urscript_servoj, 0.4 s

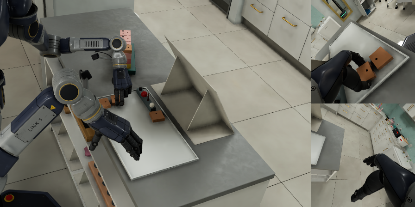R joints 71 90 -47 96 79 -98 20, 468 -363 361, 0 0 -100, 100 0 0, 96, tips 15 -12 123, 21 106 124, 4 106 125, -13 107 122, -28 104 102. L joints 71 47 -73 84 80 -86 -71, 442 273 21, 0 0 -100, -24 97 0, 48, tips 15 -15 124, 24 -78 125, 6 -78 125, -10 -40 65, -21 -39 59. Torso joints 612. Base. Camera 505 -1142 1151, 6 78 -63, 100 0 9
servoj([1.2401, 1.5699, -0.8257, 1.6807, 1.3874, -1.7145, 0.3521]) # right
rq_move(0) # right
set_thumb([0.015, -0.012, 0.123]) # right
set_index([0.021, 0.106, 0.124]) # right
set_middle([0.004, 0.106, 0.125]) # right
set_ring([-0.013, 0.107, 0.122]) # right
set_little([-0.028, 0.104, 0.102]) # right
servoj([1.2354, 0.8127, -1.2732, 1.4682, 1.3955, -1.5043, -1.2460]) # left
rq_move(128) # left
set_thumb([0.015, -0.015, 0.124]) # left
set_index([0.024, -0.078, 0.125]) # left
set_middle([0.006, -0.078, 0.125]) # left
set_ring([-0.010, -0.040, 0.065]) # left
set_little([-0.021, -0.039, 0.059]) # left
set_torso([0.612])
set_base([0.000, 0.000, 0.0000])

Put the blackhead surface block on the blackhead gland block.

servoj([1.2409, 1.5687, -0.8260, 1.6822, 1.3871, -1.7142, 0.3521]) # right
servoj([1.2415, 0.8426, -1.2729, 1.4922, 1.4221, -1.5136, -1.2156]) # left
rq_move(172) # left
set_thumb([0.017, -0.043, 0.118]) # left
set_index([0.023, -0.062, 0.122]) # left
set_middle([0.006, -0.065, 0.121]) # left
set_ring([-0.010, -0.040, 0.060]) # left
set_little([-0.020, -0.039, 0.055]) # left
